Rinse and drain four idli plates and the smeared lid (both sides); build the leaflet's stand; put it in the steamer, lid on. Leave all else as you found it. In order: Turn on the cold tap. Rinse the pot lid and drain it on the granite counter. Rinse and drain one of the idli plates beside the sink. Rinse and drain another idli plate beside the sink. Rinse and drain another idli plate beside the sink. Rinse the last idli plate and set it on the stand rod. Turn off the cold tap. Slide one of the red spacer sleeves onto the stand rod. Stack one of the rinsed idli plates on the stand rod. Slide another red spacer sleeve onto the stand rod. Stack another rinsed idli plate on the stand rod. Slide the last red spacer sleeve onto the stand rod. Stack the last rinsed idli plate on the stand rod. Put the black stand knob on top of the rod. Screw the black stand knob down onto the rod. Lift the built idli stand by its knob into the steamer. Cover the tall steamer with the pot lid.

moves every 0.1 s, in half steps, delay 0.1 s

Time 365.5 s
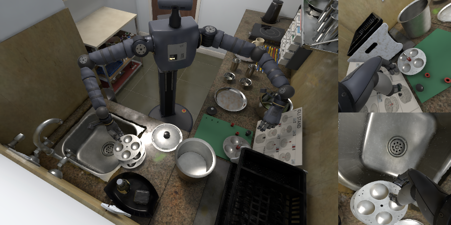C554 R423745371563553444460585535011t515533624i521559625m504559625r487558622l473560610e380657453 L638706380500600500549500587034t515478625i524429625m507429625r490460566l479461560e639653477

Rt500503500i500495500m500495500r500494500l500494500
Rt500503500i500495500m500495500r500494499l500495499
Rt500499500i500495500m500495500l501499499
Rt500505499i500497499m500499499r501498499l501499499
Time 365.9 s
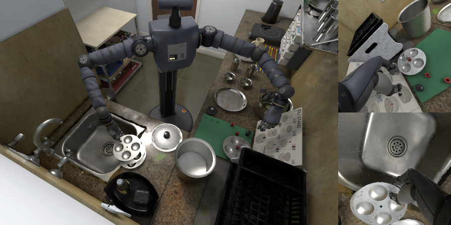C554 R423745371563553444460585535005t515534625i521555626m504553625r487552622l472554609e380657453 L638706380500600500549500587034t515478625i524429625m507429625r490460566l479461560e639653477

Rt502523491i499490495m500496497r501497499
Rt505538481i499483491m501493495r501496498
Rt506542475i499479489m501491494r501494497l500499500
Rt506539477m501491495r501493497l501498499
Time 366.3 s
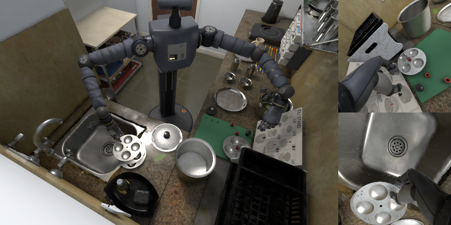C554 R424744371563553443460585535000t515539623i518552624m505552624r487552622l472554609e380657453 L638706380500600500549500587034t515478625i524429625m507429625r490460566l479461560e639653477

R500502502502500500500m500490495
hold
Rl501499500
hold
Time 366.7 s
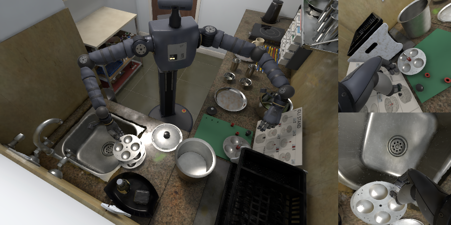C554 R424745371564552443461585535000t515539623i520552624m504551624r487551622l473553608e379657453 L638706380500600500549500587034t515478625i524429625m507429625r490460566l479461560e639653477

hold
hold
hold
hold
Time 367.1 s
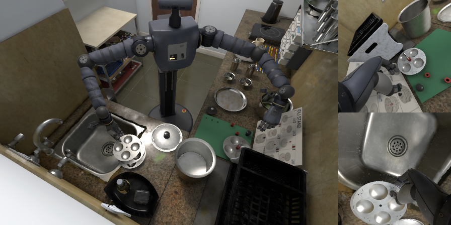C554 R424745371564552443461585535000t515539623i520552624m504551624r487551622l472553609e379657453 L638706380500600500549500587034t515478625i524429625m507429625r490460566l479461560e639653477

R498490502493500490500
R498478502484500479500
R496472504480500475500
R496470502478500475500t504535480i500478489m501490494
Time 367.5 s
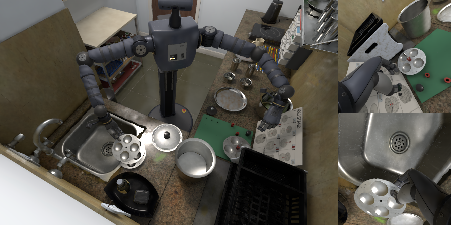C554 R424741371569539439472592526000t517541622i520553625m504551624r488549621l473553608e378651455 L638706380500600500549500587034t515478625i524429625m507429625r490460566l479461560e639653477

R496472502478500477500t503535480i499476488m501489494
R494474502480500479500
R494476504483500481500
R494474504483500481500t502538477i498479489m497489494r500499500
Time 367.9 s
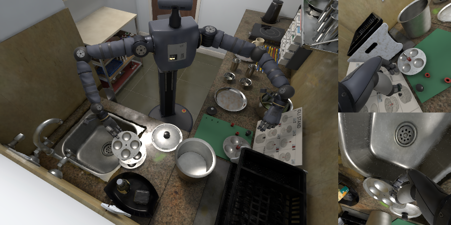C554 R423734372573519435486598513000t517540623i521551625m508550623r488547620l473553608e378645456 L638706380500600500549500587034t515478625i524429625m507429625r490460566l479461560e639653477

R494472504480500477500
R494472502480500477500
R496482500485500487500m502492496r500498499
hold
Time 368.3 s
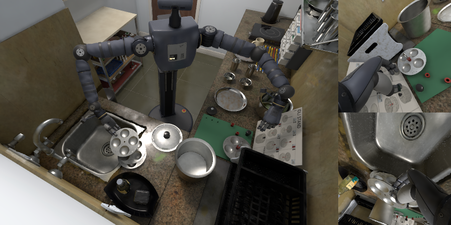C554 R421729373575501433499600501000t517540623i520552625m503549623r488547620l473553608e377644458 L638706380500600500549500587034t515478625i524429625m507429625r490460566l479461560e639653477

R500498500
hold
R508492501t502538477i498478488m499491494
R541472509498500498500
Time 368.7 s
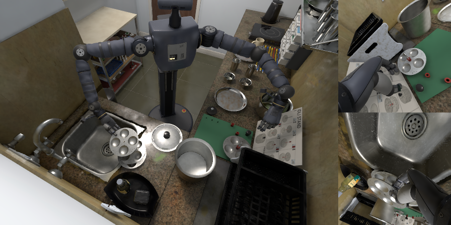C554 R422729373575501433499600500000t517540623i521552625m505550623r487547620l473553608e377643458 L638706380500600500549500587034t515478625i524429625m507429625r490460566l479461560e639653477

R575450515496500498500
R591442518496500500500i498479489m502492496r501498500
R593442515494498500500
R595446513492498501500
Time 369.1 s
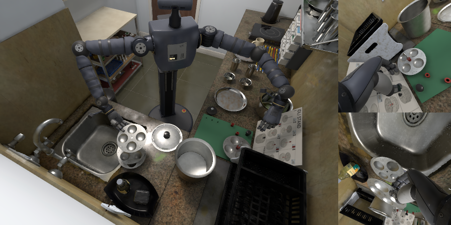C554 R439717376575499434499600497000t517540623i521552625m505550623r488547621l473553608e377638460 L638706380500600500549500587034t515478625i524429625m507429625r490460566l479461560e639653477

R597452511492496501500
R599458509490496501500t501538477i498478488m499490495
R601462507488496503500
R607464506486496503500
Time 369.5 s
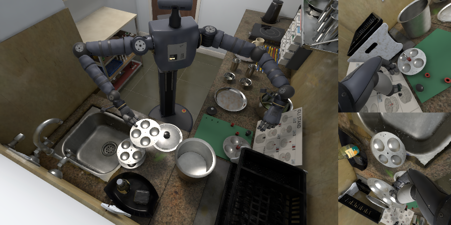C554 R460708378576495436498599490000t517540623i521552625m503549623r488547621l473553608e377644459 L638706380500600500549500587034t515478625i524429625m507429625r490460566l479461560e639653477

R607470506488496503500m502492495
R605474505486496503500
R605478507486496505500
R607484508484496505500
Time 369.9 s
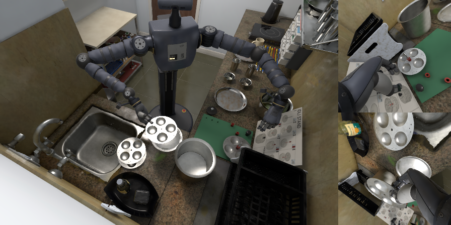C554 R483702379578492439495598480000t517540623i522552625m503549623r488547621l473553608e382656448 L638706380500600500549500587034t515478625i524429625m507429625r490460566l479461560e639653477

R607488510484496505500
R607490514486498505500
R606494519486498505500
R606500523488498503500t500538477m502491495
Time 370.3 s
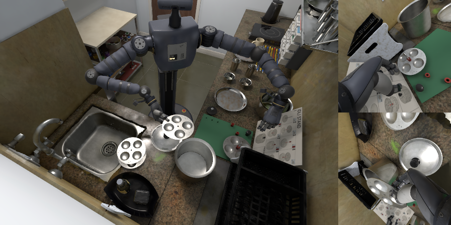C554 R506700383580489441492595470000t517540623i522552625m503549623r488547621l473553608e395672432 L638706380500600500549500587034t515478625i524429625m507429625r490460566l479461560e639653477

R604504527490498503500
R604508531494500504500
R603512533e610570462
R603518535504502502500
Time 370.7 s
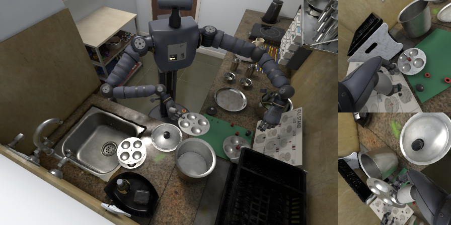C554 R529702388581488442489593466000t517540623i522551625m507549623r488547621l473553608e417688422 L638706380500600500549500587034t515478625i524429625m507429625r490460566l479461560e639653477

R601524537508502499500
R599530537512504497500
R597534535518506497500
R598536531522508494500
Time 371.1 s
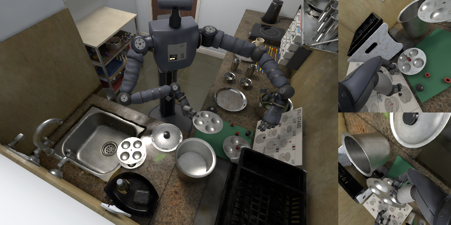C554 R550708396579492439489596474000t517540623i522551625m507549623r488547621l473553608e441699419 L638706380500600500549500587034t515478625i524429625m507429625r490460566l479461560e639653477

R588534528520508495500
R553520518512506497500
R517506507
hold
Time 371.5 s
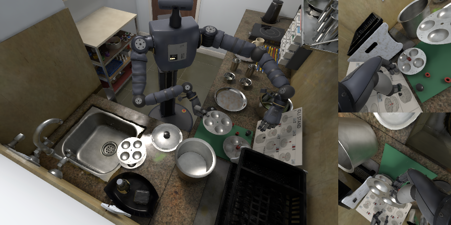C554 R563713399576497435491598484000t517540623i522551625m507549623r488547621l473553608e456703421 L638706380500600500549500587034t515478625i524429625m507429625r490460566l479461560e639653477

hold
hold
R504500496
R527500478
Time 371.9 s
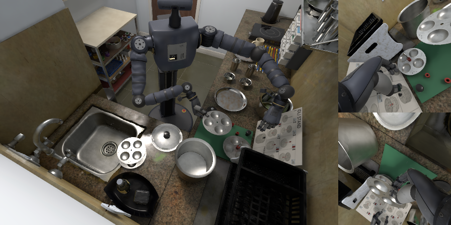C554 R562713399576497435491598484000t517540623i522551625m507549623r488547621l473553608e455703421 L638706380500600500549500587034t515478625i524429625m507429625r490460566l479461560e639653477

R549500460500498498500
R561500450
R562500447e552486494
R563500449
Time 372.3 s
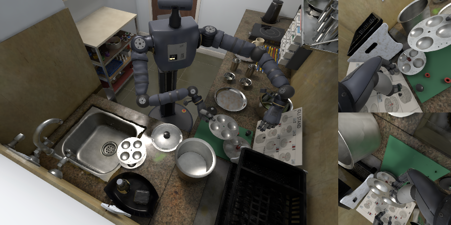C554 R574714389576496435491598484000t517540623i522551625m507550623r488547621l473553608e465700419 L638706380500600500549500587034t515478625i524429625m507429625r490460566l479461560e639653477

R563500451
R563500449500498498500t499538477i497479489r500497499
R561500450
R553504456502498500500
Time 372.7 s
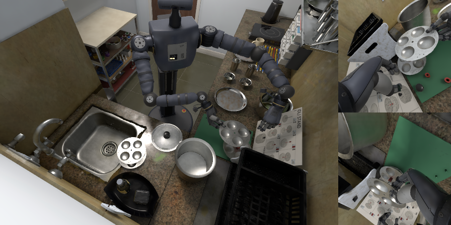C554 R588714378577495436492598484000t517540623i522551625m507549623r488547621l473553608e477696418 L638706380500600500549500587034t515478625i524429625m507429625r490460566l479461560e639653477

R544506465e542474495
R528510476e530476494
R517514485e520482495
R513514489e516486497
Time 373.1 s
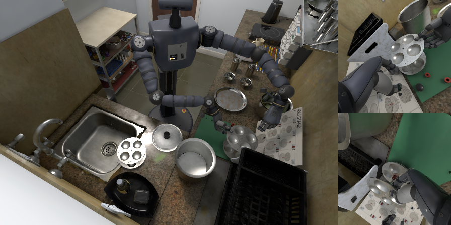C554 R595716373577496436492599485000t517540623i521552625m507549623r487547621l473553608e484691417 L638706380500600500549500587034t515478625i524429625m507429625r490460566l479461560e639653477

R511512489e514488497
R508506493e510492499
Re504498500
hold
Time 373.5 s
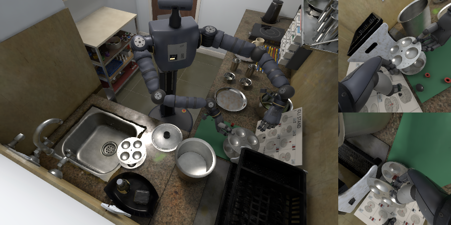C554 R597718371577496436492599485000t517540623i521552625m507549623r487547621l473553608e486689417 L638706380500600500549500587034t515478625i524429625m507429625r490460566l479461560e639653477

hold
R498500500
hold
hold
